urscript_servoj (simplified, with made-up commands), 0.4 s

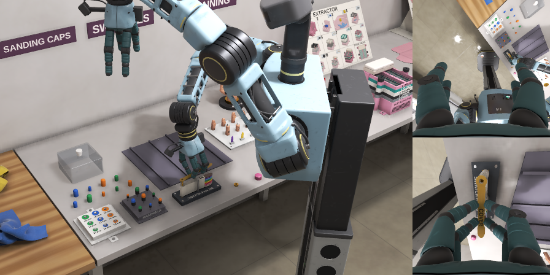R joints 86 50 -116 124 -97 70 -57, 306 -162 90, -20 1 -98, 64 -76 -14, 7, tips 19 -11 130, 19 12 130, -19 11 131, -19 -12 131. L joints 154 6 -139 46 -23 115 -64, 454 141 624, 0 0 -100, 0 -100 0, 112, tips 19 66 131, 19 -66 131, -19 -66 131, -19 66 131. Torso joints 770. Base. Camera 187 1280 1168, 5 -84 -55, -100 -8 3
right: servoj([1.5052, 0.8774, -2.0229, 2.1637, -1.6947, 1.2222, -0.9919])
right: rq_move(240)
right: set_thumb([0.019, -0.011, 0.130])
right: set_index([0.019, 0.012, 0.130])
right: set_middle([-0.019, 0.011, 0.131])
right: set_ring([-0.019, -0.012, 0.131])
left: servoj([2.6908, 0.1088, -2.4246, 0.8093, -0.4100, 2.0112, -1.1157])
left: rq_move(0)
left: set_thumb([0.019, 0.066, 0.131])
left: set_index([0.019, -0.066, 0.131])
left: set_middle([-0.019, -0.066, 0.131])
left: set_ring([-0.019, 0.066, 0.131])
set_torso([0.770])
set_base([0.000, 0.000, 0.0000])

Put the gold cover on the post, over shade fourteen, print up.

right: servoj([1.4967, 0.8758, -2.0284, 2.1562, -1.7031, 1.2155, -1.0037])
right: rq_move(255)
right: set_thumb([0.019, -0.002, 0.126])
right: set_index([0.019, -0.002, 0.124])
right: set_middle([-0.019, -0.005, 0.123])
right: set_ring([-0.019, 0.005, 0.124])
set_base([0.000, 0.000, -0.0002])
